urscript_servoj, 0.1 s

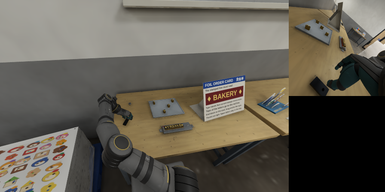R joints 113 -66 110 63 25 100 126, 474 184 64, 12 -6 -99, -41 -91 1, 23, tips 12 15 104, 13 64 105, 5 37 62. Torso joints 462. Base. Camera 24 145 626, 76 -14 -63, -18 -98 0
servoj([1.9654, -1.1499, 1.9212, 1.0982, 0.4312, 1.7540, 2.1921])
rq_move(184)
set_thumb([0.012, 0.015, 0.104])
set_index([0.013, 0.064, 0.105])
set_middle([0.005, 0.037, 0.062])
set_torso([0.462])
set_base([0.000, 0.000, 0.0000])

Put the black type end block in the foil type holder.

servoj([2.0586, -1.2204, 1.9547, 0.9003, 0.5005, 1.8619, 2.3155])
set_thumb([0.013, 0.015, 0.104])
set_base([0.000, 0.000, -0.0001])
